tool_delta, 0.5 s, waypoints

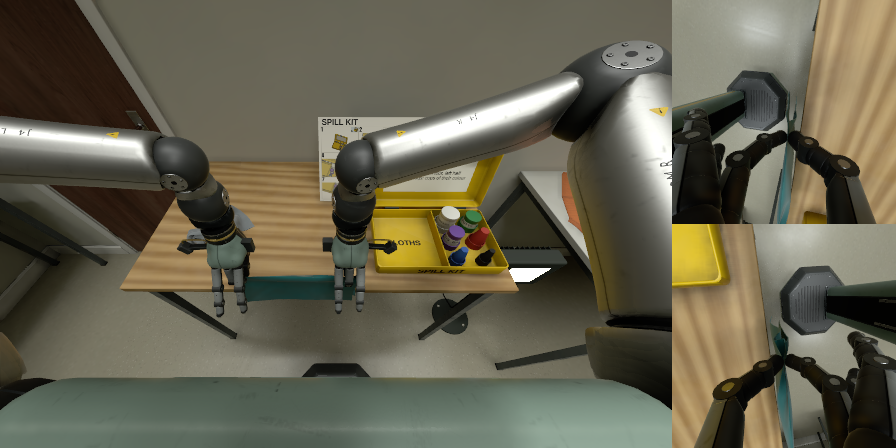R 29 513 238, -1 99 -15, 0 -15 -99, 0, tips 0 -9 144, 23 78 145, 0 8 147, -23 83 143. L -225 508 233, 0 99 -15, 0 15 99, 0, tips 0 14 145, 23 -89 140, 0 -4 147, -23 -78 145. Base. Head 0 52. Camera 649, 0 79 61, 100 0 0

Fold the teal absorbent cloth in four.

R501436542499500500500t500513495i500500500m500479490r500505496 L502566542502500500500t500486494i500500500m500520489r500500500 B500500500
